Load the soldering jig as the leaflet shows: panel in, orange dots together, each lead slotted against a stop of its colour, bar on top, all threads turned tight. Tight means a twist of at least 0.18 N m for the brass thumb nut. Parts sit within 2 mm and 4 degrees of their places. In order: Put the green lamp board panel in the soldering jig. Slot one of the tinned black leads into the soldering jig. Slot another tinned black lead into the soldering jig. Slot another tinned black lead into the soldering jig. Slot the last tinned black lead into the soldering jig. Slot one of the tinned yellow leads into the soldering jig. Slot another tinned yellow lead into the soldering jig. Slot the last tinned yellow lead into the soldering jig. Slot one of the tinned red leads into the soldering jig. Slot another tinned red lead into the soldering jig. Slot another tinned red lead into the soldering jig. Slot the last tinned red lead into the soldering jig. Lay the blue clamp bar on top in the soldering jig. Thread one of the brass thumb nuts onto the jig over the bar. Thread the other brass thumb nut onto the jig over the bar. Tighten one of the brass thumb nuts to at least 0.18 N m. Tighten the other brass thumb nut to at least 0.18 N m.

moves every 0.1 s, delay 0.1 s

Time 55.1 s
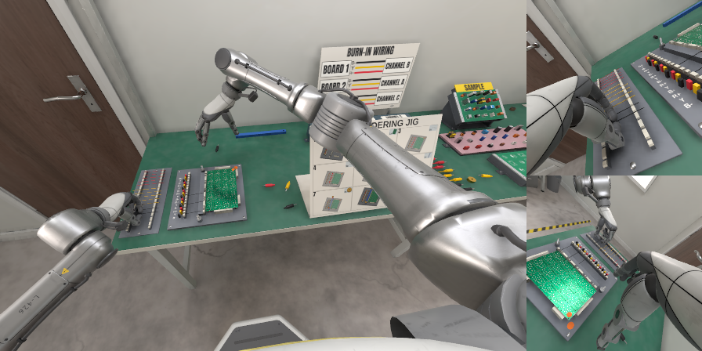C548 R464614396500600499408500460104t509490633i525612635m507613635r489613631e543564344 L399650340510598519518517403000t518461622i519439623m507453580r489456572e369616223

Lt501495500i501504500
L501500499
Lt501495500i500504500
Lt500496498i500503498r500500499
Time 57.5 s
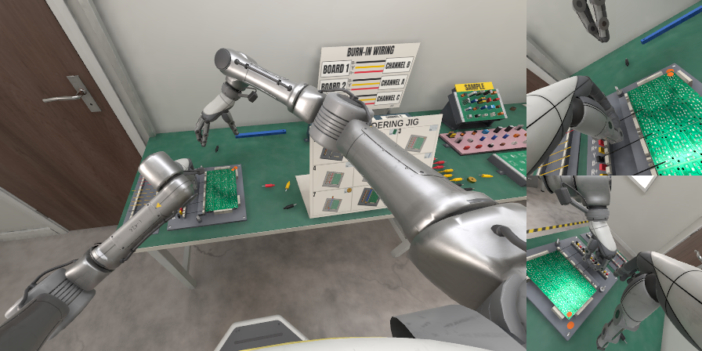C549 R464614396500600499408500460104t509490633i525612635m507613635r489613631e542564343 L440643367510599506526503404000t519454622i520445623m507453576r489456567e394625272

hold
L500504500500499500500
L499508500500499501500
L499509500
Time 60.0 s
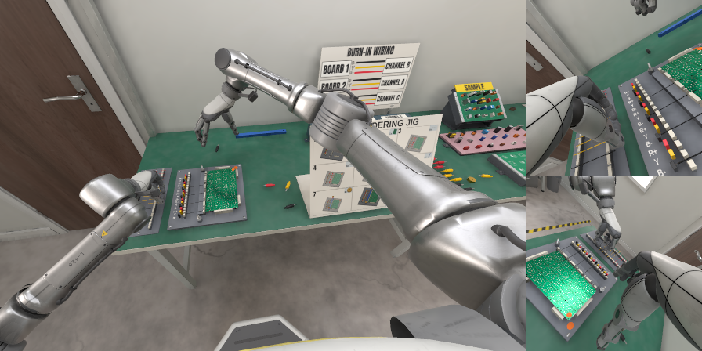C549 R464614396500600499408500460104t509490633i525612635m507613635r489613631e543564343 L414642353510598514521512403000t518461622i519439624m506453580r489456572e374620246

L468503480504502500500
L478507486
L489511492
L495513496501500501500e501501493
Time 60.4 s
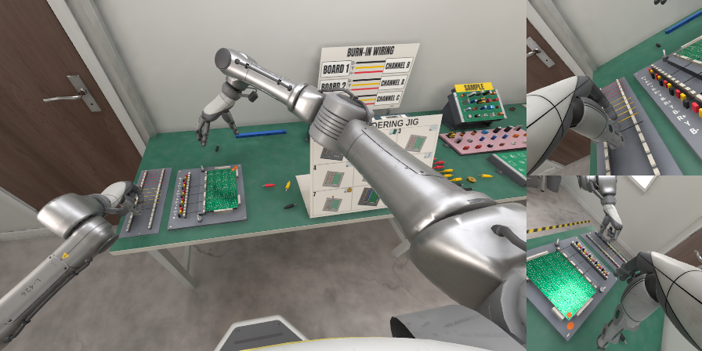C548 R464614396500600499408500460104t509490633i525612635m507613635r489613631e543564344 L401644345511598519518517403000t518461622i519439624m506453580r489456572e368615230

L499515498
L500513498
L501508499
hold
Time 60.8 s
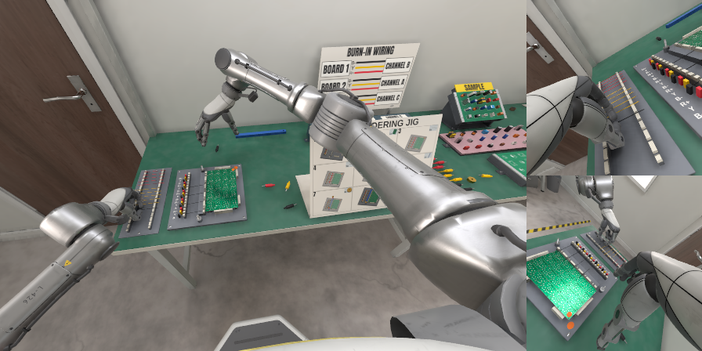C549 R464614396500600499408500460104t509490633i525612635m507613635r489613631e543564344 L399650344510598520518518403000t518461622i519439624m506453580r489456572e369616226

hold
Lt500499500i500501500
Lt501496500i501505500
hold
Lt501495500i501505500
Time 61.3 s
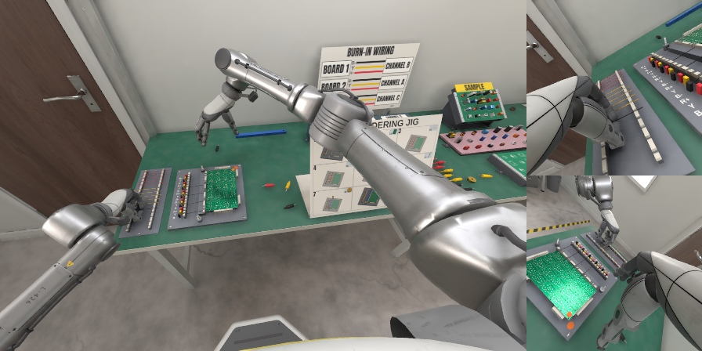C549 R464614396500600499408500460104t509490633i525612635m507613635r489613631e543564344 L399651344510598520518518403000t518459622i519440624m506453580r489456572e369616226

Lt500498500i500502499
Lt501489495i502512493m500500498r500500498
Lt502480489i504520485m501500496r500500497
Lt503475486i505524482r500500497
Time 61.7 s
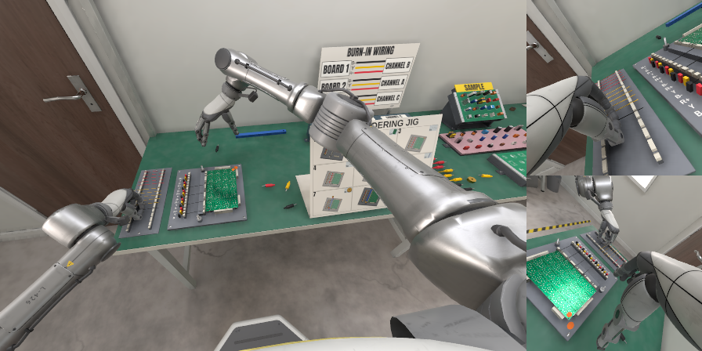C549 R464614396500600499408500460104t509490633i525612635m506613635r489613631e543564344 L399651344510598520518518403000t519456622i520443624m506453579r489456571e369616227

Lt502480490i503519487m500500497r500500497
L501499499t501483492i503516490m500500497r500500497
L502491500t501487495i502513493m500500497r500500497
L506481503499500500500t501490496i502510495m500500497r500500497
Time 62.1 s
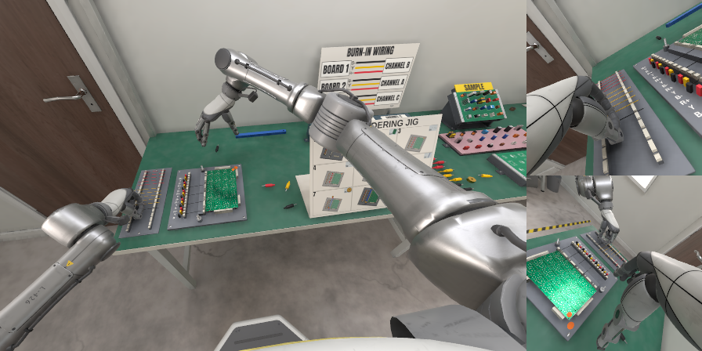C549 R464614396500600499408500460104t509490633i525612635m506613635r489613631e542564344 L399650344510598520518518403000t519454620i520446621m507453575r489456567e369616227

L519479514498499500500t500493498i501507497m500499498r500499498
L533485526497498500500t500497499i501503498m500499500r500499500
L544492534496498499500t500498499i501502499m500500502r500500502
L547495537495497499500m500500503
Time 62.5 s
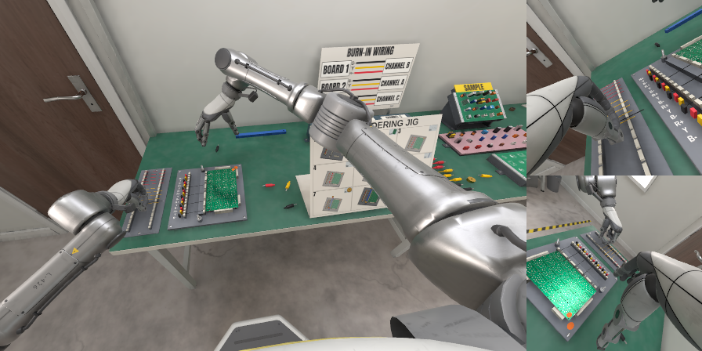C548 R464614396500600499408500460104t509490633i525612635m507613635r489613631e543564344 L406644350510598518520515403000t519454621i520445623m507452572r489455564e371617237

L547497537495497500500m500500503r500500502
L547497536496497500500
L546498535496498500500i500502499r500500501
L543498533496498500500e533499551
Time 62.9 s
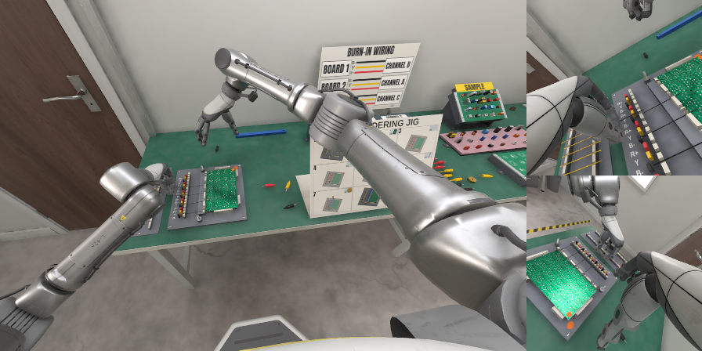C549 R464614396500600499408500460104t509490633i525612635m506613635r489613631e543564343 L426643366510599510524508403000t519455621i521445623m507453575r489455567e387623266

L534498526497498500500m500500501e526496540
L524498518498498500500
L513499508
L505499502
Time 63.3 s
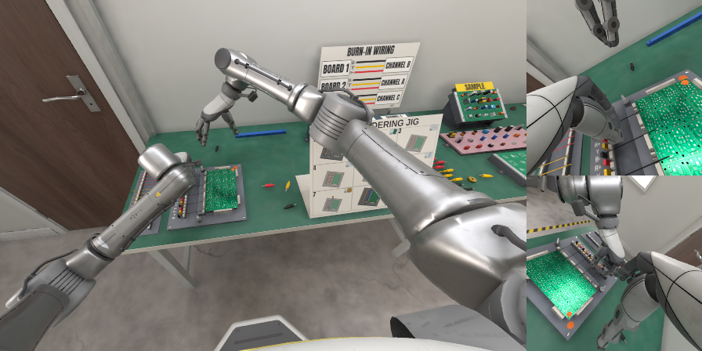C549 R464614396500600499408500460104t509490633i525612635m507613635r489613631e542564343 L438643376510599506527503404000t519455621i520445623m507453576r489456567e394622277

hold
hold
L499504500500498501500
L498508500500497502500
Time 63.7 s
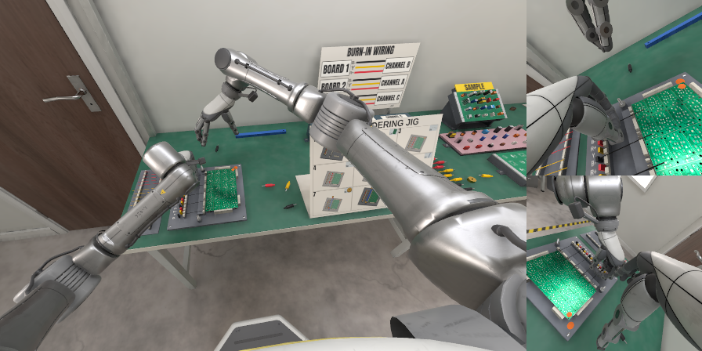C549 R464614396500600499408500460104t509490633i525612635m507613635r489613631e543564343 L439643377510599506527503404000t519455621i520445623m507453576r489456567e395622278

L498509500
L498507499
L499504499
L499502499500500500500
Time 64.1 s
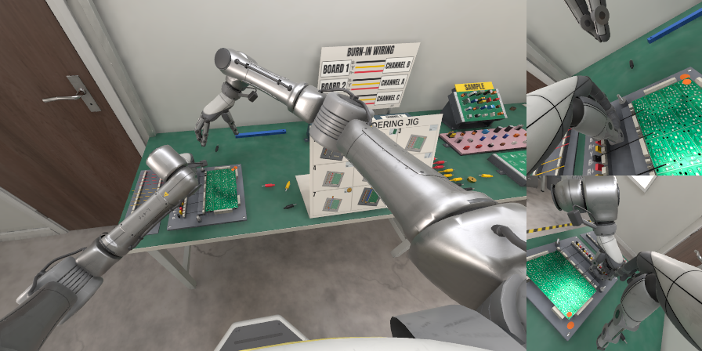C549 R464614396500600499408500460104t509490633i525612635m507613635r489613631e543564343 L438647377508599506529503404000t519455621i520445623m507453576r489456567e396623277

Lt500499500i500501500
Lt500501500i500499500
hold
Lt500502500i500498500
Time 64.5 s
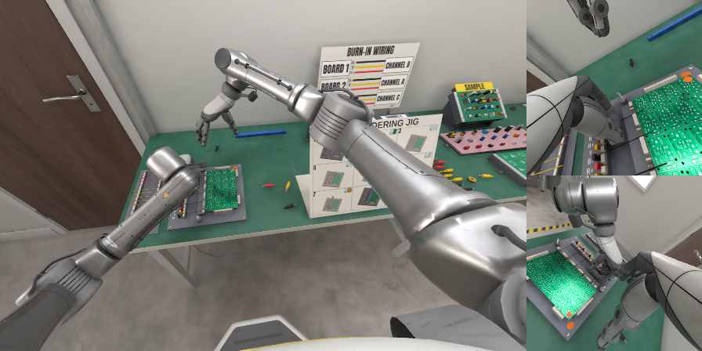C549 R464614396500600499408500460104t509490633i525612635m507613635r489613631e543564343 L438647377508599506529503404000t519455621i520445623m507453576r489456567e396623277

hold
Lt500504500i500497500
Lt499504500
Li499497500m500500501r500500501
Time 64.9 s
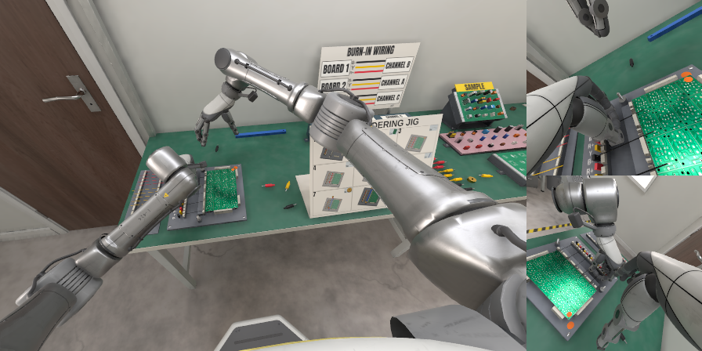C549 R464614396500600499408500460104t509490633i525612635m507613635r489613631e543564343 L438647377508599506529503404000t519457621i520442623m507453576r489456567e396623277

Lt500501501m500500502r500501503
Lt500501501i499498501m500500503
Lr500500502
Lr500500501
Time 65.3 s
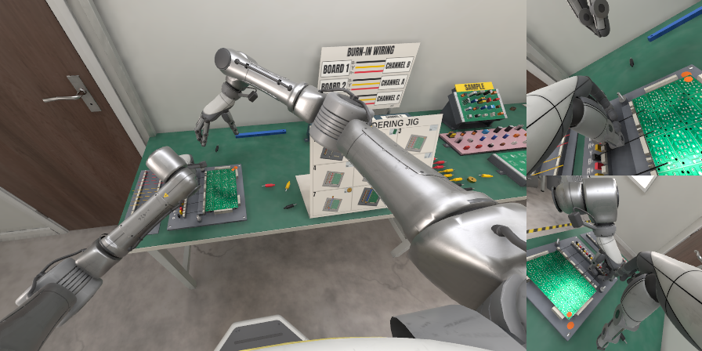C549 R464614396500600499408500460104t509490633i525612635m507613635r489613631e543564343 L438647377508599506529503404000t518460622i519439623m507453579r489457570e396623277

Lr500500501
hold
L501497499
L499490498
L495483495
L482485486502501500500
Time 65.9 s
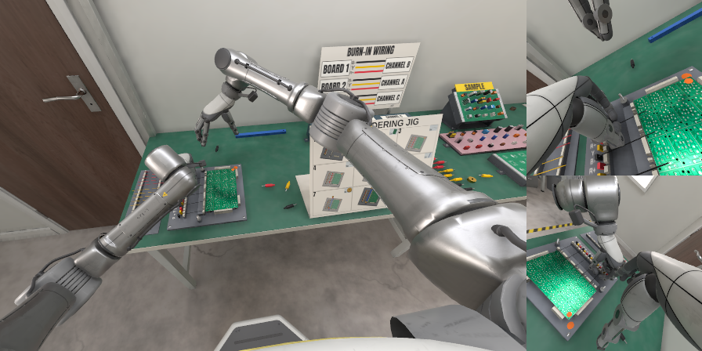C549 R464614396500600499408500460104t509490633i525612635m506613635r489613631e543564343 L437645377508599506529504404000t518460622i519439624m507453579r489456571e395623277

L468493477503503500500
L458498470504504500500
L455499468505504500500e463493453
L455500468505504500500m499500501
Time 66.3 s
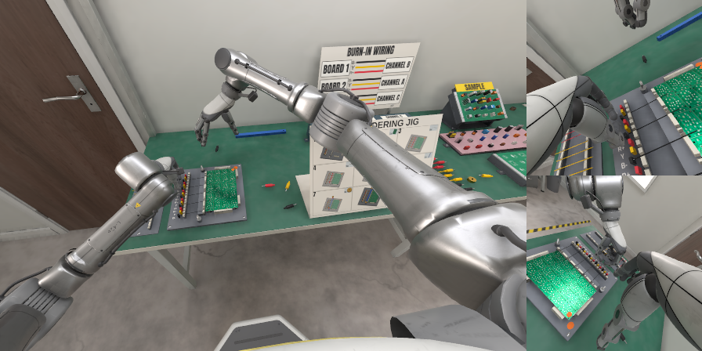C549 R464614396500600499408500460104t509490633i525612635m506613635r489613631e543564343 L424642368509599511525508404000t518460622i519439624m507453579r489456571e386622267

L456500469505504500500
L457500470504504500500
L460500472504503500500
L468503477503503500500
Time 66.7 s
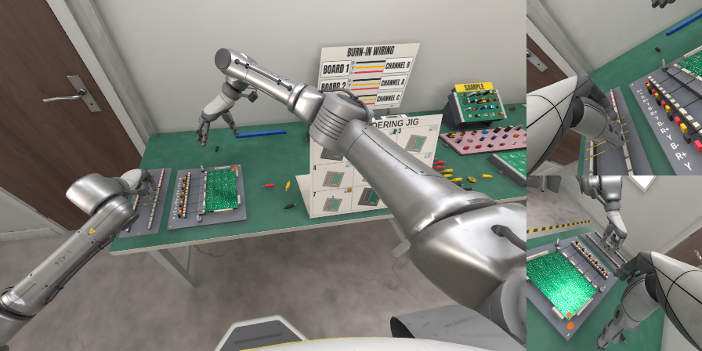C549 R464614396500600499408500460104t509490633i525612635m507613635r489613631e543564343 L406642356509598517520515403000t518460622i519439624m506453580r489456571e372617246

L478507483502502500500
L488510490
L495514495
L499515498
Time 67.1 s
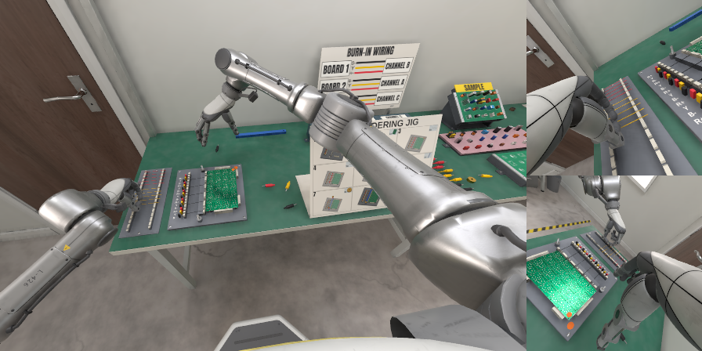C549 R464614396500600499408500460104t509490633i525612635m507613635r489613631e543564344 L397646350510598519517517403000t518460622i519439624m506453580r489456571e368614233

L500513499
L501508499501500500500
hold
hold
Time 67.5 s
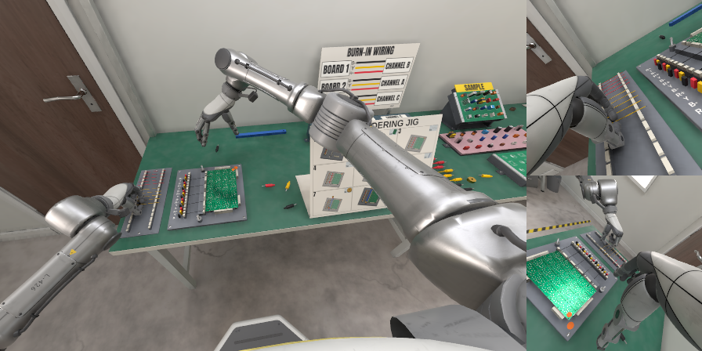C549 R464614396500600499408500460104t509490633i525612635m507613635r489613631e543564344 L397651350510598520517518403000t518460622i519439623m506453580r489456571e369616231

Lt500499500i500501500
Lt501496500i500504500
hold
Lt501496500i500504500
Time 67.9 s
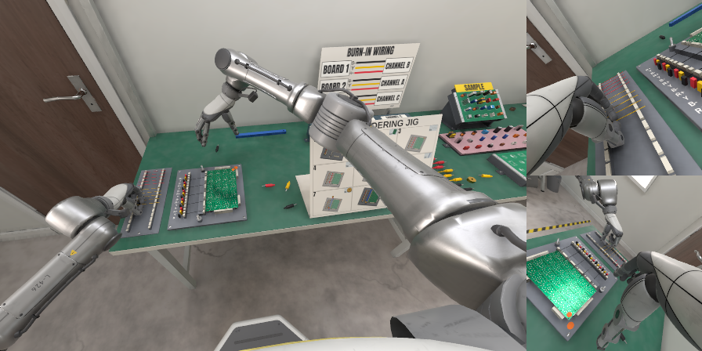C549 R464614396500600499408500460104t509490633i525612635m507613635r489613631e543564344 L397651350510598520517518403000t518457622i519442623m506453580r489456571e369616231

Lt500496498i500504498
Lt501487494i503513492m500500497r500500498
Lt502478488i505521485r500500497
Lt502477488i505522484m500500496r500500497
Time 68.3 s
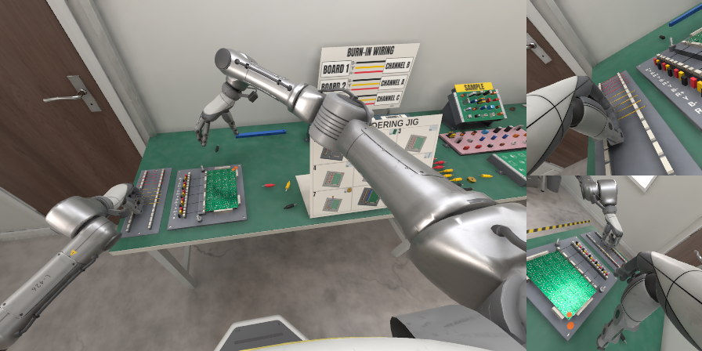C549 R464614396500600499408500460104t509490633i525612635m507613635r489613631e543564344 L397651350510598520517518403000t519454621i520444622m506453578r489456570e369616231

Lt502481491i504518489m500500497r500500497
L501499500t501485493i503515491m500500497r500500497
L502491500t501488495i502512493m500500497r500500497
L506482499499500500500t500491497i501509496m500500497r500499497
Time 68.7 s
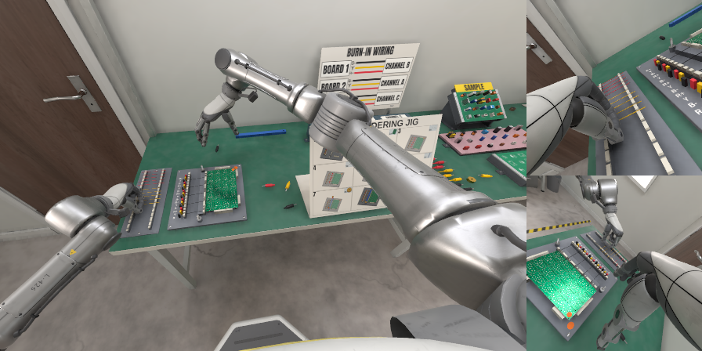C549 R464614396500600499408500460104t509490633i525612635m507613635r489613631e543564344 L397650350510598519518517403000t519454620i520445622m507453574r489456566e369616231

L521479497496500500500t500495499i500505498r500499499
L538483494493500500500t500499500i500502500m500500501r500499501e502499525
L550490493491500500500t500498499m500500502r500500502e509506532
L555495493490500499500t500497499i501503499m500500503r500500503e515511535
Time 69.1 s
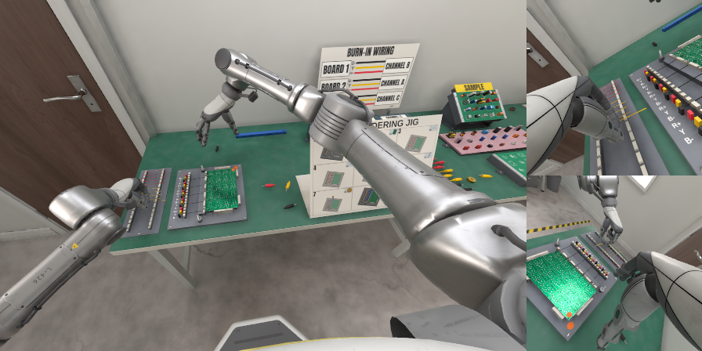C549 R464614396500600499408500460104t509490633i525612635m507613635r489613631e543564344 L410643348510599512518510402000t519454621i520445623m507453573r489455565e370616240

L556498493490500499500t500497499e520513538
L556498492490501499500t500497499m500500502
L554498492490501499500
L551499493490500499500i500503498
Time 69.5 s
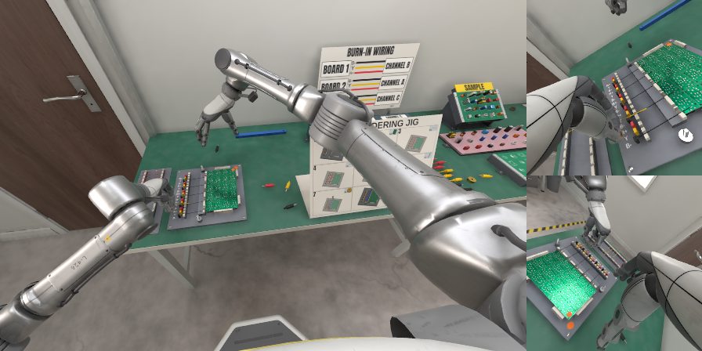C549 R464614396500600499408500460104t509490633i525612635m507613635r489613631e543564343 L429643344512599500518498402000t519454622i520445623m507453575r489455567e376620250

L540499495492500499500
L529499496495500499500r500501501
L515499497
L506499498499500500500
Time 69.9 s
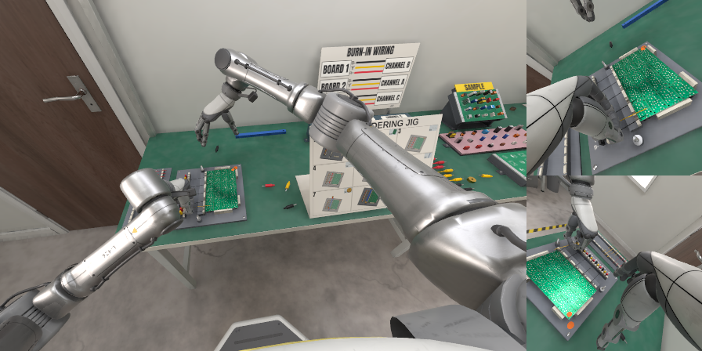C549 R464614396500600499408500460104t509490633i525612635m506613635r489613631e542564343 L444643342513599491518488402000t519454621i520445623m507453576r489456568e386624262

hold
hold
L499504501500498501500
L498508501499496502500
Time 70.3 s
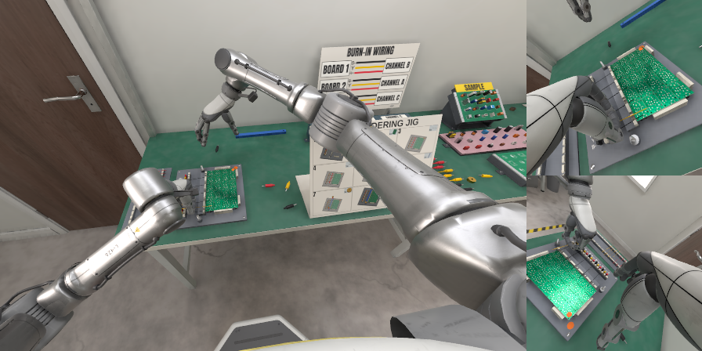C549 R464614396500600499408500460104t509490633i525612635m507613635r489613631e542564343 L444643342513599490518488402000t519454621i520445623m507453576r489456568e387625263

L498510500
L499508499500499501500
L499505499
L499502499t500497499m500500501
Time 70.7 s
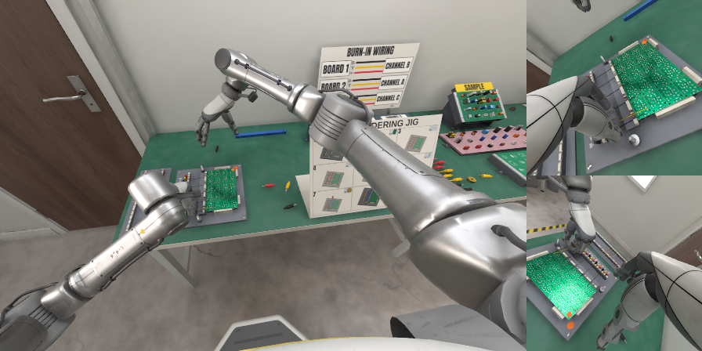C549 R464614396500600499408500460104t509490633i525612635m507613635r489613631e542564343 L443647343511599490522487403000t519454621i520445623m507453576r489456568e388626262

Lt500499499i500501499m500500502
Lt499503500i499497500m500500502r500500502
Lt499506501i499494501m500500502r500500503
Lt499507501i499494501m500500502
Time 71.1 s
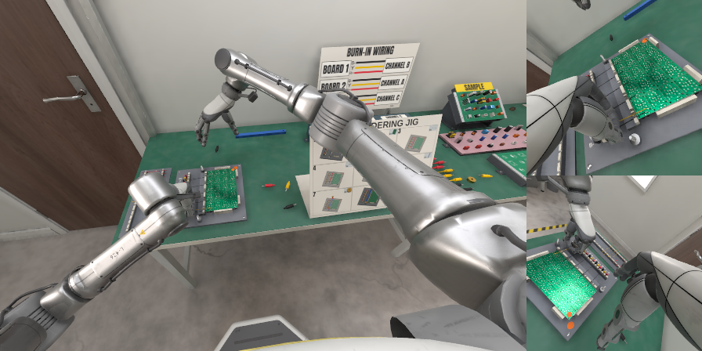C549 R464614396500600499408500460104t509490633i525612635m507613635r489613631e542564343 L443648343511599490522487403000t519457622i519442623m507453578r489456570e387626261

Lm500500502
hold
hold
hold
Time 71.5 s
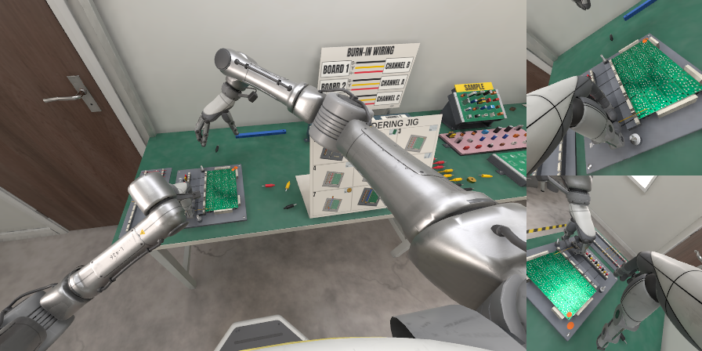C549 R464614396500600499408500460104t509490633i525612635m507613635r489613631e542564343 L443648343511599490522487403000t518461622i519439624m507453580r489456571e387626261

L501497499
L499490499
L495483501501500500500
L480485504504501500500t500499500
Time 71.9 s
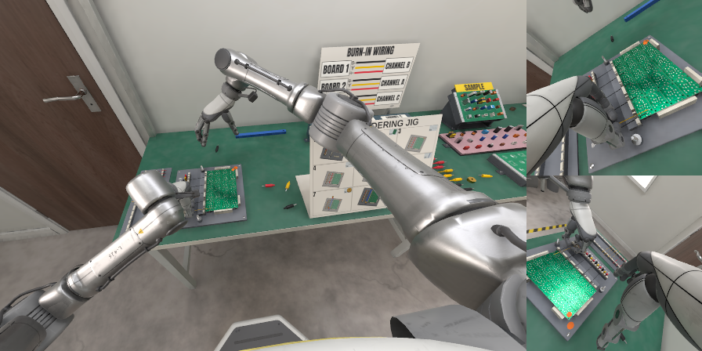C549 R464614396500600499408500460104t509490633i525612635m507613635r489613631e542564343 L442645343511599490522488403000t518461622i519439624m507453580r489456571e387625262

L463492507507501501500e475487482
L452498508509501501500e470485472
L449499510510501500500
L449499510510501500500
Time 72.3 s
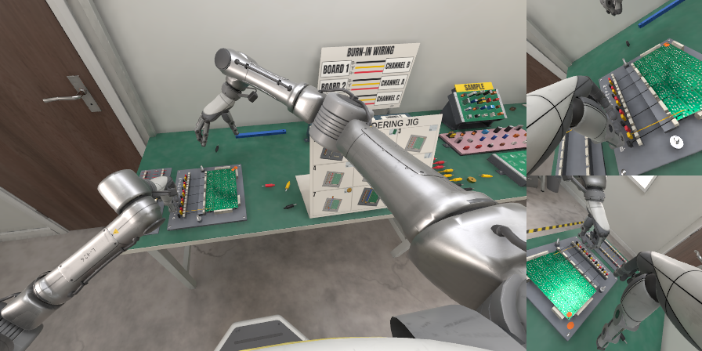C549 R464614396500600499408500460104t509490633i525612635m507613635r489613631e543564343 L425642347511599501520499402000t518460622i519439624m507453580r489456571e376619252

L449499510510501501500
L451500510510502501500
L454500509510502501500
L463503507508501501500
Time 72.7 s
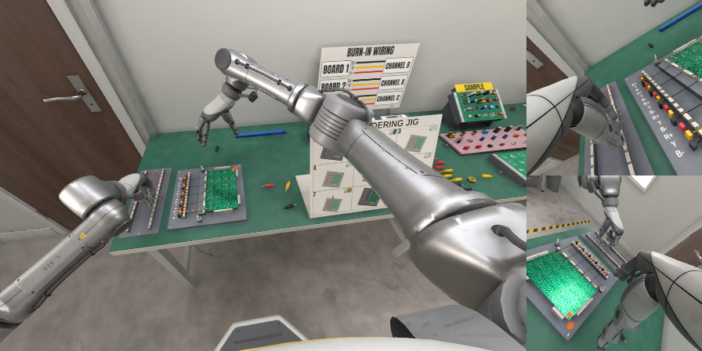C549 R464614396500600499408500460104t509490633i525612635m507613635r489613631e543564343 L406643352510599512518510402000t518460622i519439624m507453580r489456571e370615243

L474507504506500501500
L486511502
L494513501
L499514500
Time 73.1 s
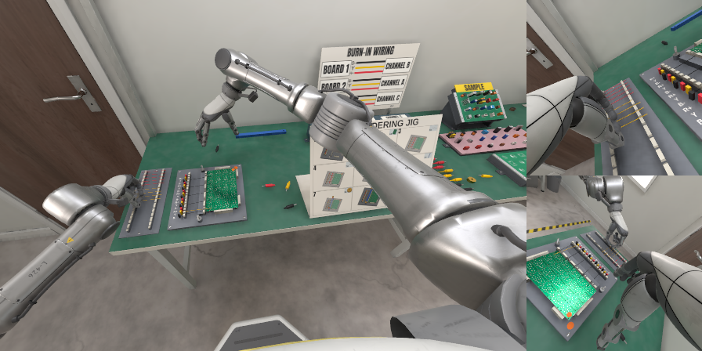C549 R464614396500600499408500460104t509490633i525612635m507613635r489613631e543564344 L397646354510598519517517403000t518460622i519439624m507453580r489456571e368614237

L501514499
L502508499
L502502499
hold
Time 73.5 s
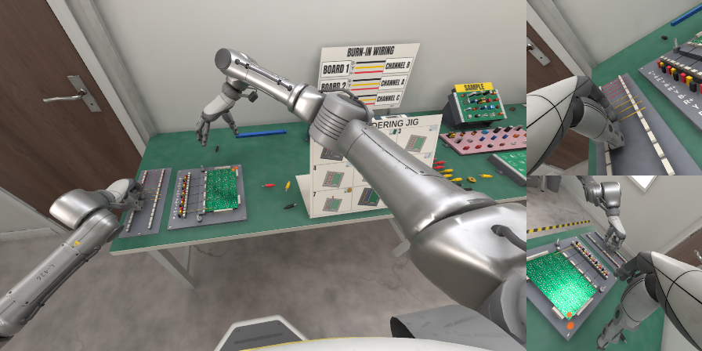C549 R464614396500600499408500460104t509490633i525612635m507613635r489613631e543564344 L396650354510598519517517403000t518460622i519439623m507453580r489456571e369616236

L501501499500500500500t500499500i500500501
Lt500496500i500503501
Li500504501
Lt500496500i500504500
